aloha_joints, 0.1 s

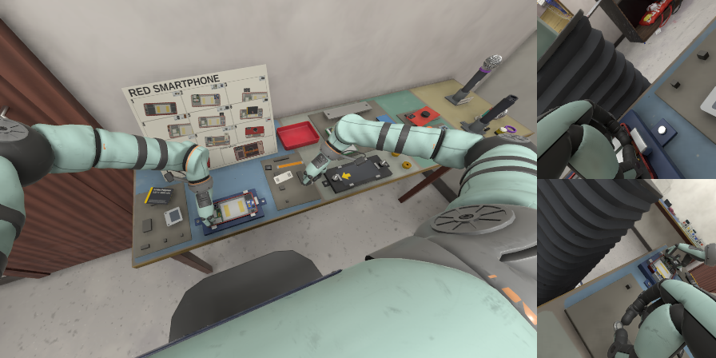R joints 31 73 -50 104 129 -71 -61, 351 -286 36, 0 -1 -100, -18 98 -1, 2, tips 15 28 90, 16 47 92, 6 38 53. L joints 93 23 -117 81 -65 75 29, 351 58 15, 4 1 -100, 100 -1 4, 0, tips 15 -32 88, 16 -44 89, 6 -37 53. Torso joints 310. Base. Head -20 54. Camera 88 -28 585, 50 -20 -85, -34 -94 2
[1.616, 0.395, -2.049, 1.417, -1.131, 1.313, 0.514, 0.00, 0.015, -0.032, 0.088, 0.016, -0.044, 0.089, 0.006, -0.037, 0.053, 0.547, 1.278, -0.865, 1.809, 2.250, -1.248, -1.058, 0.03, 0.015, 0.028, 0.090, 0.016, 0.047, 0.092, 0.006, 0.038, 0.053, 0.310, 0.000, 0.000, 0.000, -0.351, 0.951]

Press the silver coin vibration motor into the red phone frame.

[1.633, 0.445, -2.033, 1.458, -1.116, 1.294, 0.553, 0.31, 0.013, -0.008, 0.098, 0.013, -0.069, 0.099, 0.006, -0.037, 0.058, 0.548, 1.273, -0.869, 1.835, 2.222, -1.225, -1.026, 0.00, 0.016, 0.033, 0.088, 0.017, 0.042, 0.089, 0.006, 0.037, 0.054, 0.309, 0.000, 0.000, 0.000, -0.350, 0.950]
